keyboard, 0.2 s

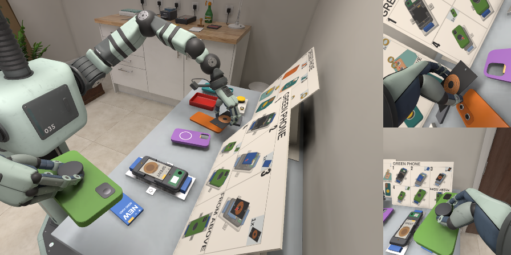R -196 273 212, 45 65 61, 81 -1 -59, 11, tips 13 24 103, 13 57 105, 5 38 52, -9 36 47. L 137 425 590, 2 100 -3, -72 3 69, 55, tips 13 -6 105, 20 -73 105, 5 -73 105, -9 -35 50. Base. Camera 497, 2 62 78, 100 -3 0

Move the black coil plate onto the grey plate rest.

R> x11 L> d33 f3 w31 q10 x15
